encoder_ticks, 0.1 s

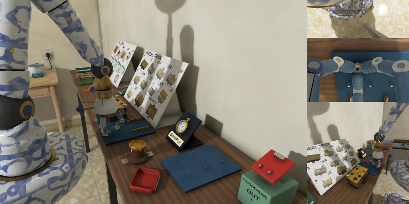R joints -54 13 -35 141 16 30 -54, 325 102 888, 0 0 -100, 50 87 0, 13, tips 0 -14 132, 12 7 132, -13 7 133. Torso joints 522. Base. Camera 189 -604 1303, 39 84 -38, 90 -43 -1
1438,2196,1649,3649,2225,2386,1428,13,0,-14,132,12,7,132,-13,7,133,522,0,0,2048

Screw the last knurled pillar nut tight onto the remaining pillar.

1418,2168,1632,3643,2186,2414,1466,0,0,-11,130,9,5,130,-8,4,130,522,0,0,2048
